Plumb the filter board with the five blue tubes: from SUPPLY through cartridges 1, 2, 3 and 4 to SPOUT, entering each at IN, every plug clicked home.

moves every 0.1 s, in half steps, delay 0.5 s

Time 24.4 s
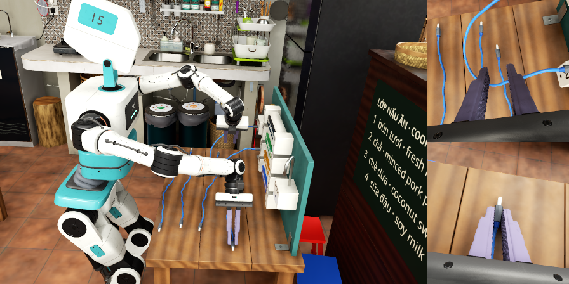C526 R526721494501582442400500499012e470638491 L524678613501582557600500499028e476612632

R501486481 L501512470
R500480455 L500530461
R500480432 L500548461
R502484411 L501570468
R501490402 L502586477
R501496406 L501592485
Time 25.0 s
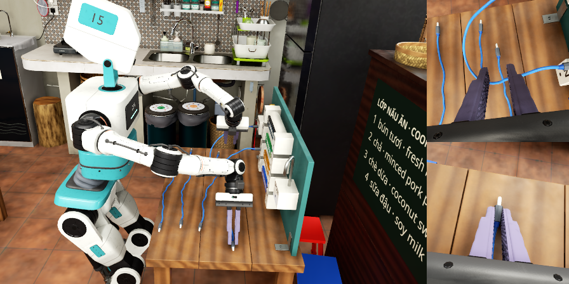C526 R526719492501582442400500499011e469637489 L524679610501582557600500499028e476613629

R501498419 L499588491
R500498442 L500566496
R500498466 L501540498
R501498485 L501518498
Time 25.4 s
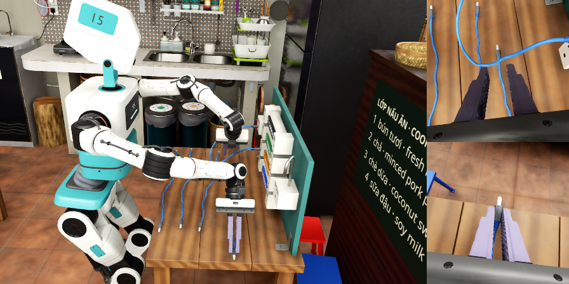C526 R526716474501582443400500499011e463635479 L524694603500582558600500500028e476624620

L502506501
hold
hold
L499520502
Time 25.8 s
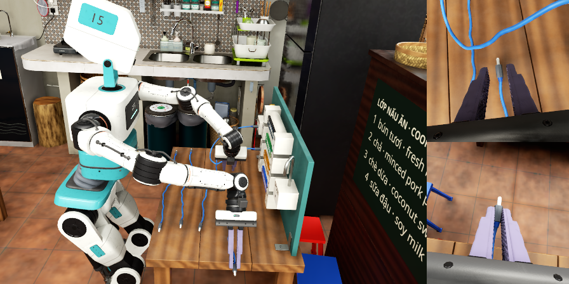C526 R526716461501582443400500499011e459635473 L524709602500582558600500499028e476633617

L499538504
L500542506
L500536506499500502500
L500528506
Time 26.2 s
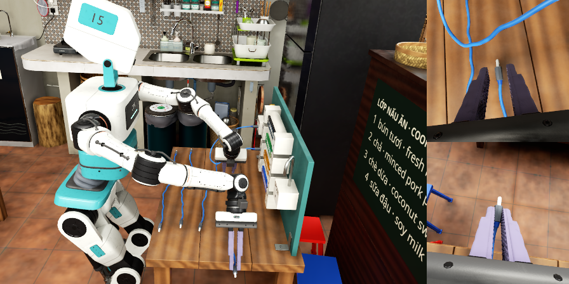C526 R526716460501582442400500499011e459635473 L524709602501582557600500499028e476633617

L500520506
L500512504
L501506503
hold
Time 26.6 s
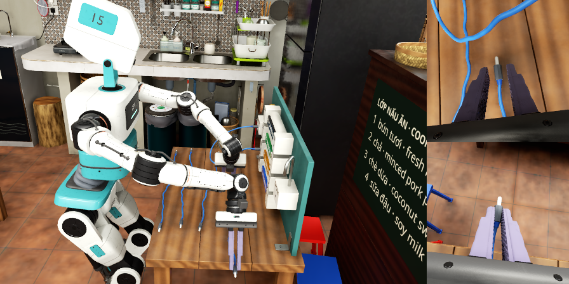C526 R526716460501582442400500499011e459635473 L524718603500582557600500499028e476639617

hold
L500504500500500500472
hold
hold
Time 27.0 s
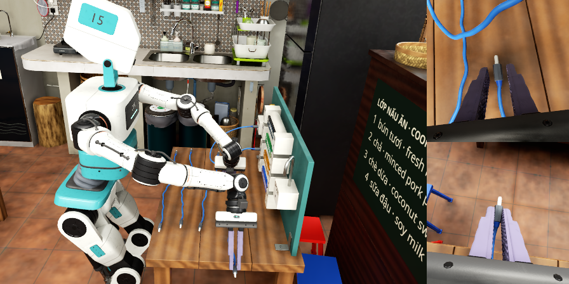C526 R526716460501582443400500499012e459635473 L524721604500582557600500499028e476640617

hold
hold
hold
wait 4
R502490501500494500500 L500490500496506499500
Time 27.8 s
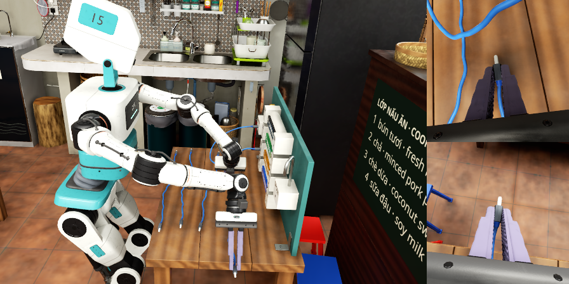C526 R526716460501582443400500499012e459635473 L524721604500582557600500499012e476640617

R503478499501488498500 L503474499493512495500
R505462493501480496500 L507462494488518491500
R507452488502474494500 L506460483484524492500
R508444484502470494500e459466461 L509466476484528492500
R509440486502470494500 L510472467485530490500
R511444500502468494500 L513470460485530488500
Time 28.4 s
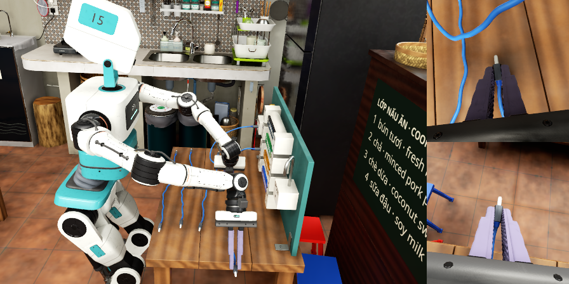C526 R526713460504582443400501494012e458633472 L525718604505583555600498494012e478636622

R511452517503468493500 L516462457485530490500
R510464536503468493500 L519452456485530490500
R511472551505468493500 L521446455485530488500e493460523
R510478564505466493500 L523442451485530488500e492462522
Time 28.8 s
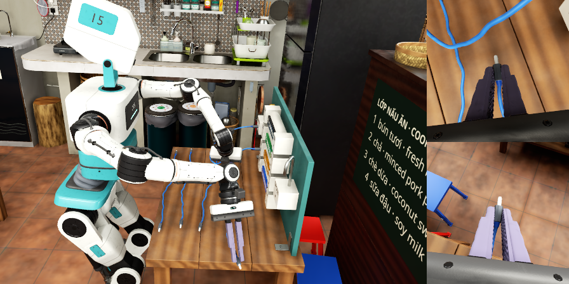C526 R528701457520582447404505473012e448626463 L526711599521588542596489475012e479624632

R509482572505466493500 L523438451485530488500e492466522
R510486576507468494500 L523436451485532488500
R508490580507468494500 L522436453487532489500
R507494584506466496500 L521436450488530487500
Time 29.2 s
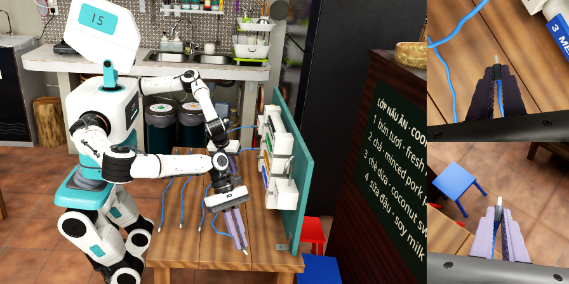C526 R530693465537582456414511450012e441624458 L531700589537589525586477455012e478616638

R508494586506466496500 L521434450486530486500
R509494591508466495500e505492504 L518434451486532486500
R509494591508466495500 L518432451486532486500
R509494591508466497500 L518434451487530484500
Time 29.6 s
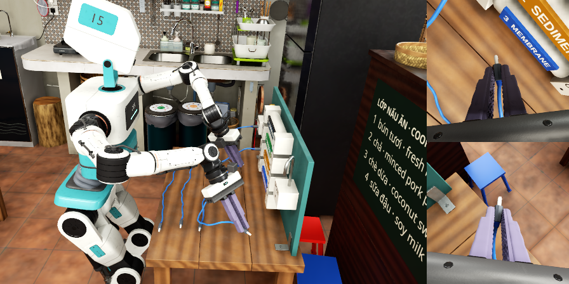C526 R532689481551581470431518430012e439624457 L535686578549587505571464439012e477609642

R509496591508468497500 L516436451487530484500
R510496592508468497500 L513436449487530484500
R512494592508466497500 L510436450487530484500
R517494592507466498500 L506438449487530484500
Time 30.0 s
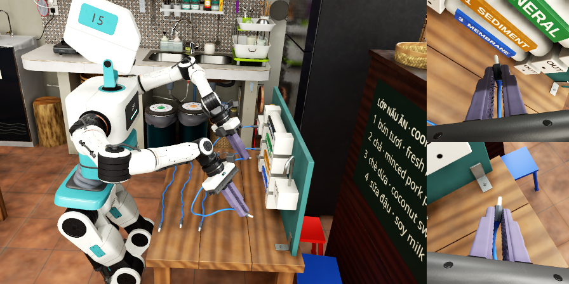C526 R534688501559580489452524416012e440623458 L539671566556581483550451429012e475606647

R520494589505468498500e532494527 L503444448487528484500
R526494578505472498500 L505458453488526487500
R529498560505476498500 L508472460490522488500
R526504538504484500500 L512486473493514491500
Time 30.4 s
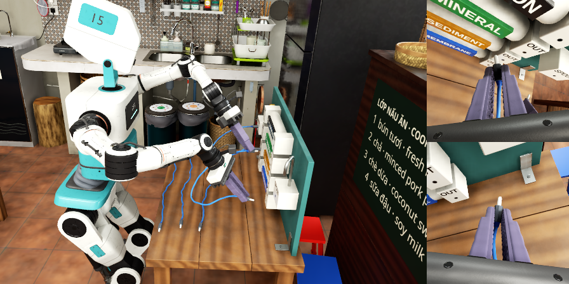C526 R537687522562578509475530408012e445623461 L542657555559571463526439425012e475605650

R521506519503492499500 L515498484495508496500
R511502506
L503500499498500499500
hold
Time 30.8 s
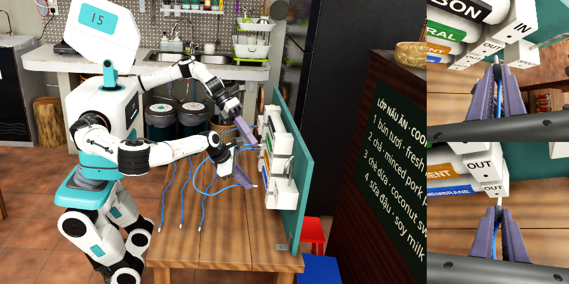C526 R542686539559577525496533406012e453623467 L544647545557561445505431428012e476608651

hold
hold
R513500505497498501500 L512498496501500498500
R525498507 L522494493501498496500
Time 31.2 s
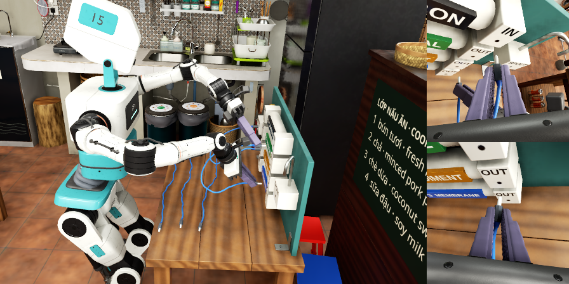C526 R545686541558576528500535406012e454624469 L545647543556559442501429429012e476610651

R528500506 L526496495
R523500502 L524498498
R517498500 L517500500
R515498499 L515500501
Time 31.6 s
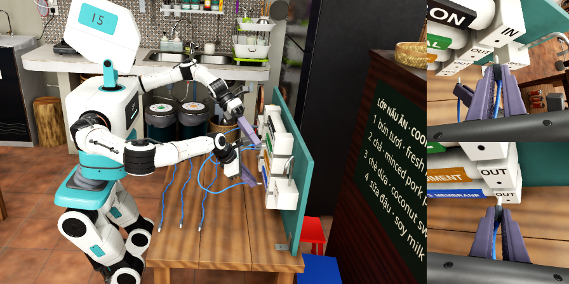C526 R546686541558577528500534406012e455624470 L546647543557558442500429429012e476610650

R513498500 L513500500
R511500500 L511498500
R507498498501500498500 L506498500501498498500
hold
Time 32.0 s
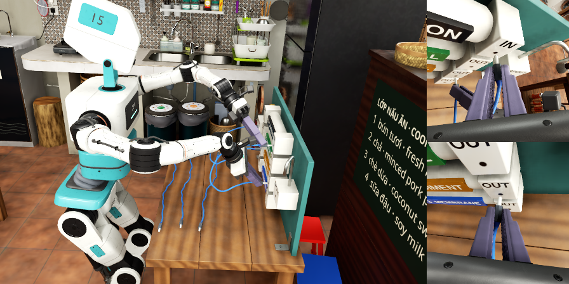C526 R551686542558577528501534406012e458624473 L551646542558558443500430429012e477611647

hold
hold
hold
R509500499 L518498503499498497500
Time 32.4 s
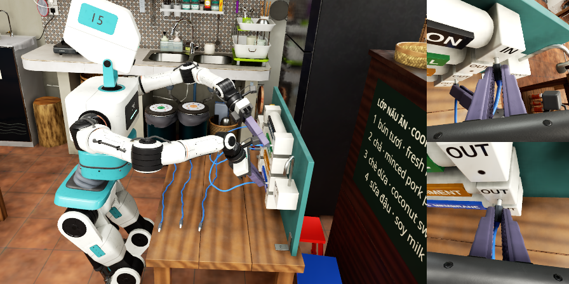C526 R553686542558577528501534406012e459625473 L553646542558558443500430429012e477612646

R511500500 L528498504
R511502500 L536496507500496496500
R511502500 L538494508498494493500
R513504499 L543492510498492493500
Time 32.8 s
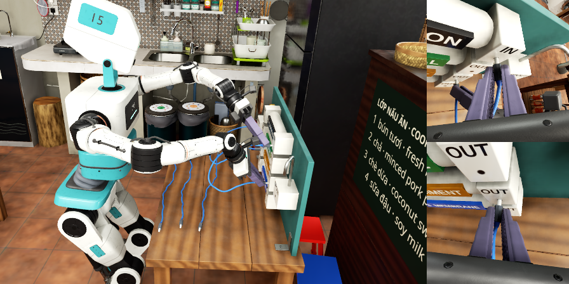C526 R553686542558577529501534406012e459625473 L553646542558558443500430429012e477611646

L545490511
L541494509499494491500
R511504500 L542496507499492487500
R520502499499502497500 L542496507498492489500
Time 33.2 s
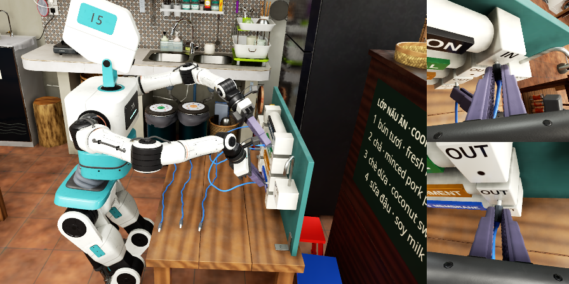C526 R553686542558577528501534406012e459625474 L555646542558558443500430429011e478613644

R530500499500502496500 L540496508498494495500
R535496498500502494500 L529498507496498499500
R537492497501502492500 L516502502496500499500
R541488494 L515504501498500499500
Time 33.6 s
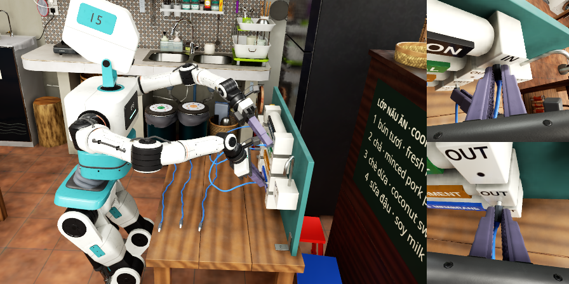C526 R554686542558577528501534406012e459625474 L556646542559558444500430428012e478613643

R541486494
R543490495500504487500
R544492497501508485500
R544490497501506485500
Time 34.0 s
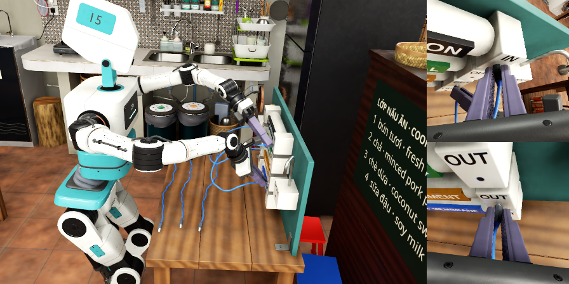C526 R556686542558577528501534406012e460625475 L556646542558558443500430429012e478613644

R540490496500502489500
R527494497500500494500e499494502 L513502500
R513498499501500496500e497492497 L510500502e495490502
R511498500
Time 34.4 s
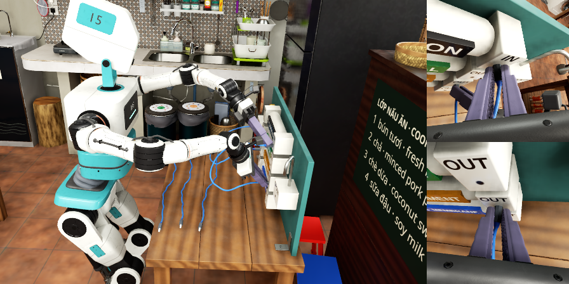C526 R556686542558577527500533406012e461625476 L556646542558558443500430429012e478613644

R511498500
hold
hold
R504500500501500498500 L502500501500500500500
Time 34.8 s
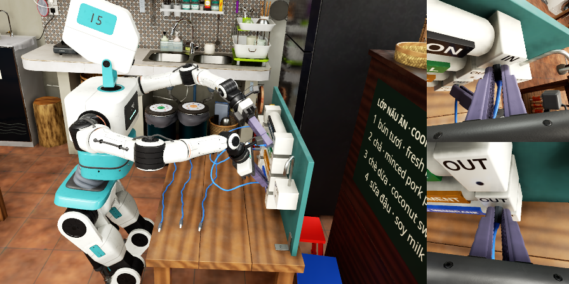C526 R556686542557577528500533406012e461624476 L556646542558558443500430429012e477613644

R497502501500500500500 L496502499
R496502500 L494502498
L494502498499502502500
R496502500499498502500
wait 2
